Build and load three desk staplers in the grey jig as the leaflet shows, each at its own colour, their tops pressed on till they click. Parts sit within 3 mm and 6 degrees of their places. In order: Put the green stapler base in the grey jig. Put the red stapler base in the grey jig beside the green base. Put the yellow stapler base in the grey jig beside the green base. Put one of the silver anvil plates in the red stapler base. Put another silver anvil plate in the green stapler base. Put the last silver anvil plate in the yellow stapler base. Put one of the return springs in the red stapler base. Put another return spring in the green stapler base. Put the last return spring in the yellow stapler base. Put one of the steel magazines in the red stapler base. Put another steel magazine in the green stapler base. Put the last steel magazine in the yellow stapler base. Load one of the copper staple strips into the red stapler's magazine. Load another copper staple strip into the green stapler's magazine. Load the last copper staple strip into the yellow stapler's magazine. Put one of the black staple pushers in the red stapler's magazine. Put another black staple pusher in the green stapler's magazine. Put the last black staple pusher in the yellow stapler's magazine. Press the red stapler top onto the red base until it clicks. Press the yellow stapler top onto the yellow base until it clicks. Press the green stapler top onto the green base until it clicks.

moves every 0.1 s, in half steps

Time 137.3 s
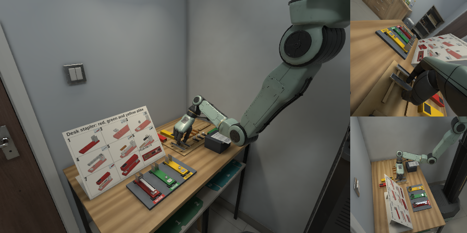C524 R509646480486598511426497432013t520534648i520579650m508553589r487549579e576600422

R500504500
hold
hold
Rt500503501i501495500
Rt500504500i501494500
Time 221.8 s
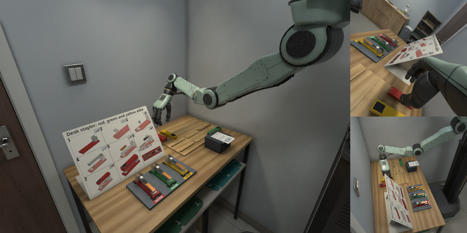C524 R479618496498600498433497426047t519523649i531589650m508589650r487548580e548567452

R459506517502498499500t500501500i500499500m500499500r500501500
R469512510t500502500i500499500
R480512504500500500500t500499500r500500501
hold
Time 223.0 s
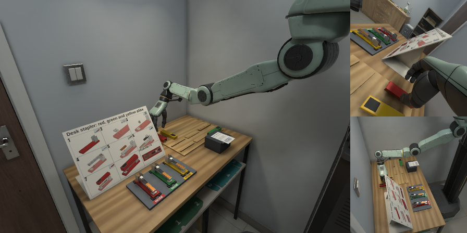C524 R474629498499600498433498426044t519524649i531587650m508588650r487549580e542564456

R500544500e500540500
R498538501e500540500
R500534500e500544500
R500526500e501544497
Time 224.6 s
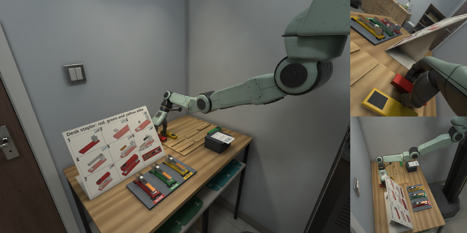C524 R473646498499600499432498426044t519524649i531587650m508588650r487549580e542575457

hold
hold
Rt500503500i500497500m500497500
Rt500505500i500495500m500495500
hold
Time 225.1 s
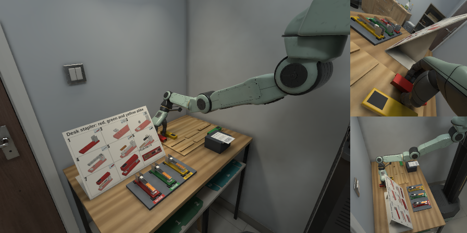C524 R473646498499600499432498426037t519528649i531583650m508584650r487549580e541574457

Rt500504500i500495500m500495500
Rt500504500i500495500m500496500
Rt500504500i500495500m500495500
Rt500501500i500498500m500495500
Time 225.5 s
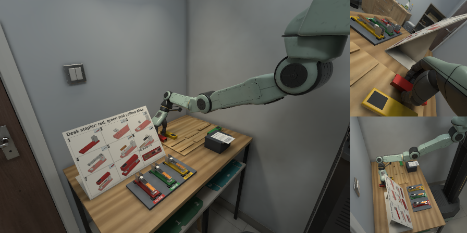C524 R473646498499600499432498426030t519531649i531579650m508580650r487549580e541574457

Rm501500500
Rt501514497i499493498m500495498r500500498
Rt503529491i498487496m499489495r500500496
Rt504538486i498482494m499483493
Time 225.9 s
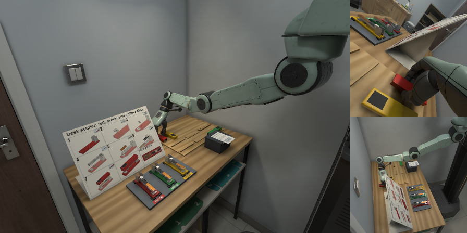C524 R473646498499600499432498426026t519533648i530578650m508579649r487549577e541574457

Rt504536487i498481494r500500496
Rt504536487i498480494m499482493r500500497
Rr500500497
Rt504536486r500501497
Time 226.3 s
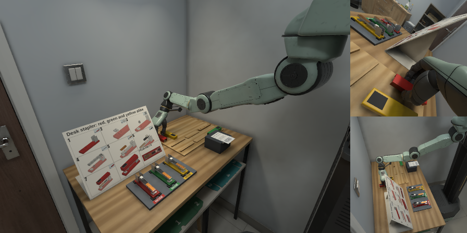C524 R473646498499600499432498426025t519533649i531577650m508578650r487549573e541574457

hold
Rr500501497
R500498500
R500490500i497481493r500501497e500492500
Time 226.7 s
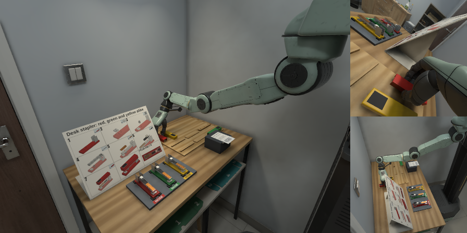C524 R473646498499600499432498426025t519533648i531577650m508578650r487550570e541575457

R502480499e500480500
R502470499e500468500
R502462499t505536486r500501499e500460500
R500452500e500458500
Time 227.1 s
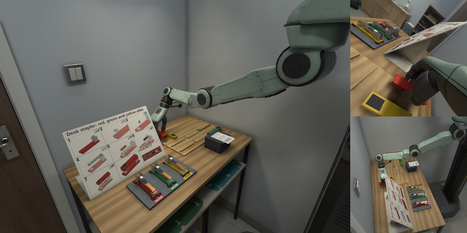C524 R473638498499600499432498426025t519533648i531577650m508578650r487551568e542568457

R500444500e501462497
R500448500e501462497
R500456500e500460500
R500462500e498458501
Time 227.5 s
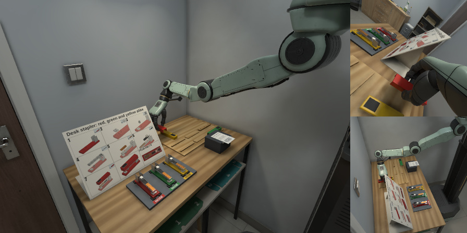C524 R473628498499600499432499426025t519533648i531577650m508578650r487552567e542560456

R500462500e500458500
R500458500e500458500
R500460500e500458500
R500460500e500460500
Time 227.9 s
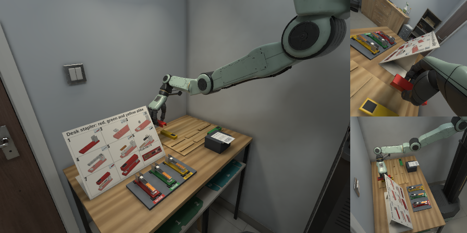C524 R473620498499600499432498426025t519533648i531577650m508578650r487552567e542550456

R500460500e500462500
R500462500e500462500
R500462500e500462500
R500462500e500462500
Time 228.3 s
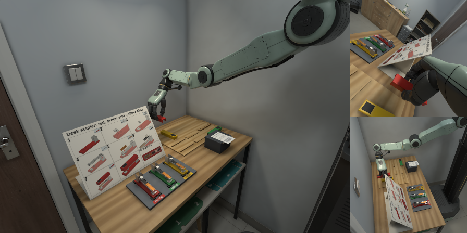C524 R473610498499600499432498426025t519533648i531577650m508578650r487552567e542542456

R500460500e500462500
R502464499e500462500
R500462500e500460500
R500460500e500462500
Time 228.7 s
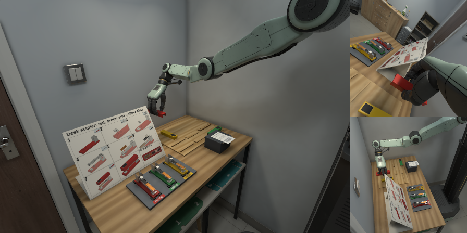C524 R473601498499600499432498426025t519533648i531577650m508578650r487552567e542534456

R499460498e500462500
R501462497e500460500
R500464500e498454501
R500468500e499454503
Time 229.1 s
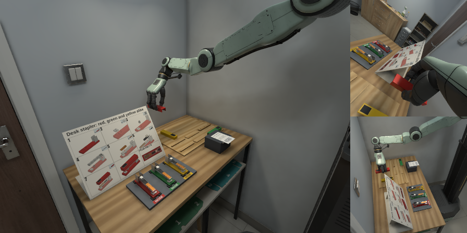C524 R473593498499600499432498426025t519533648i531577650m508578650r487552567e542524456

R500476500e499464503
R500488500e498482501
hold
hold
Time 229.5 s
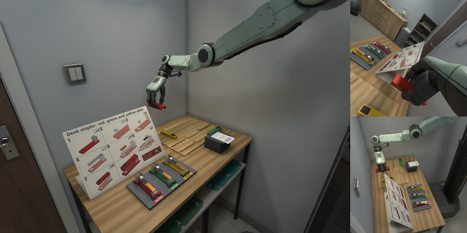C524 R473591498499600499432498426025t519533648i531577650m508578650r487552567e541519457

R504496491500504500500
R510492481500508500500
R513492473500508500500
R512496471500512500500
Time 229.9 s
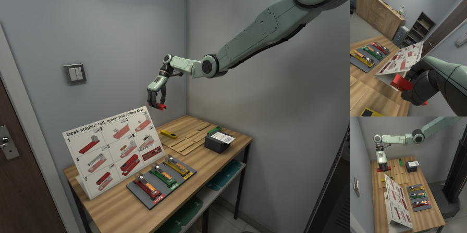C524 R475590494499600499428499430025t519533648i531577650m508578650r487552567e545530451

R512502467500518500500
R510506463500524500500
R512508462499526498500
R512508462497526499500
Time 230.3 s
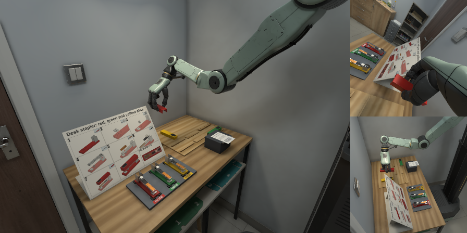C524 R478591487499600500418499442025t519533648i531577650m508578650r487552567e552545441

R511508456498532501500
R509512448500540500500
R510516442500544500500
R509518436500552500500
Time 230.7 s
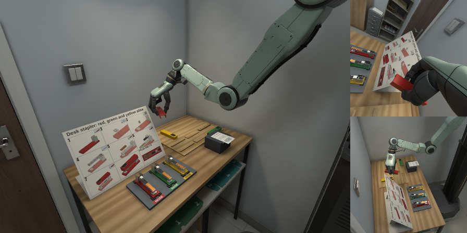C524 R480594474499600500404499473025t519533648i531577650m508578650r487552567e561558427

R506520431500560500500
R504522430500564500500
R502522431500564500500
R499522435500560500500
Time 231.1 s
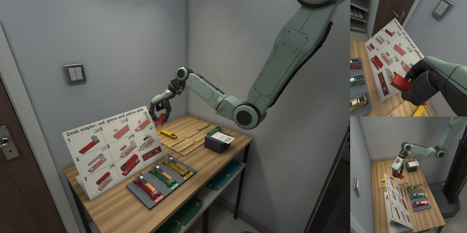C524 R481598461499600500401499515025t519533648i531578650m508578650r487552567e572569406

R498522440500556500500
R496520446500554500500
R494520446501554502500
R492520447501554502500
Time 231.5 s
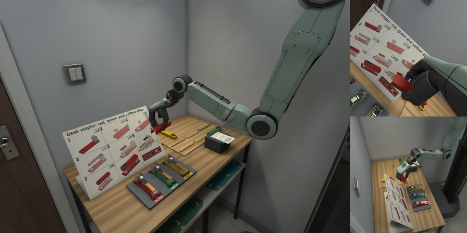C524 R480603447499600501419498559025t519533648i531578650m508578650r487552567e579573394

R493520449500552500500
R492518450499552498500
R489520449500554500500
R488522448500556500500
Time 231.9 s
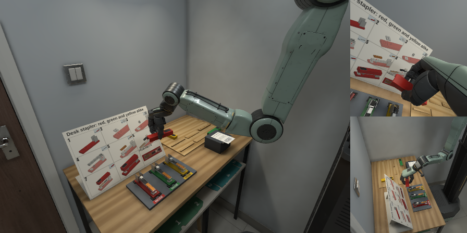C524 R478608436499600502449498586025t519533648i531578650m508578650r487552567e579573389

R487522446500558500500
R486524444498558501500
R484526440497560499500
R481528438499564498500
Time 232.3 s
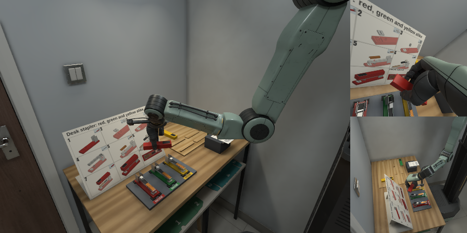C524 R475613423500600502492498600025t519533648i531578650m508578650r487552567e569571386

R478528437499564498500
R477530435497564499500
R476532438497560499500
R477530444499554498500
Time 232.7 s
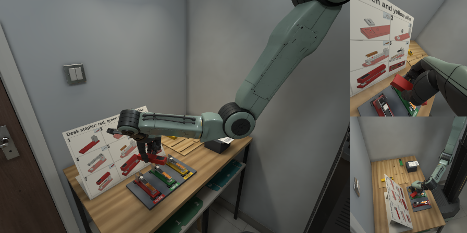C524 R471620411500600502534498594025t519533648i531578650m508578650r487552567e551564382

R479530448497550499500
R479528452498544501500
R482528457498538501500
R487528471498526501500
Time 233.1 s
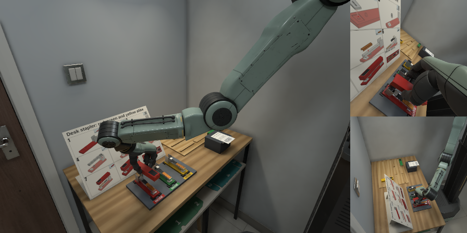C524 R466627399501600502565498576025t519533648i531577650m508578650r487552567e534554379

R492528484497512499500
R498520492497504499500
hold
R500500500
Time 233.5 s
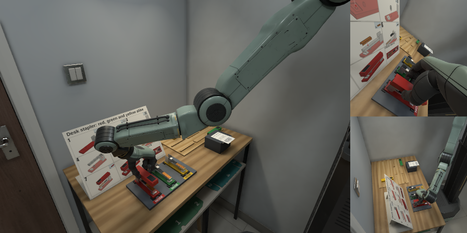C524 R466630397501600501568498574025t519533648i531577650m508578650r487552567e530550378

hold
hold
R498504501500502500500
R498512501502506499500
R500516500
